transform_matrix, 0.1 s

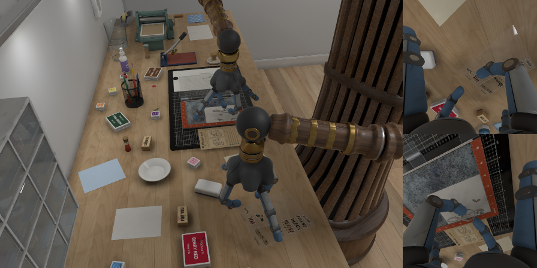R 422 -251 44, 4 4 -100, 9 99 4, 26, tips 0 -23 163, 140 0 163, 0 23 163, -141 0 162. L 655 147 51, 0 0 -100, -99 16 0, 47, tips 0 33 163, 141 0 162, 0 -34 163, -146 0 157. Base. Camera 1074 587 809, -41 -65 -64, -83 56 -5
right matrix: -0.995 0.092 0.043 0.422 0.093 0.995 0.039 -0.251 -0.039 0.042 -0.998 0.044; gripper: 0.026; thumb: 0.000 -0.023 0.163; index: 0.140 0.000 0.163; middle: 0.000 0.023 0.163; ring: -0.141 0.000 0.162
left matrix: -0.161 -0.987 0.001 0.655 -0.987 0.161 0.002 0.147 -0.002 -0.001 -1.000 0.051; gripper: 0.047; thumb: 0.000 0.033 0.163; index: 0.141 0.000 0.162; middle: 0.000 -0.034 0.163; ring: -0.146 0.000 0.157
base: 0.000 0.000 0.000

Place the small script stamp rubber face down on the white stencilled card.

right matrix: -0.994 0.100 0.051 0.422 0.102 0.994 0.031 -0.250 -0.048 0.036 -0.998 0.037; gripper: 0.024; thumb: 0.000 -0.022 0.162; index: 0.144 0.000 0.160; middle: 0.000 0.021 0.162; ring: -0.140 0.000 0.162
left matrix: -0.160 -0.987 0.002 0.655 -0.987 0.160 0.000 0.146 -0.001 -0.002 -1.000 0.048; gripper: 0.044; thumb: 0.000 0.031 0.163; index: 0.145 0.000 0.157; middle: 0.000 -0.031 0.163; ring: -0.146 0.000 0.158
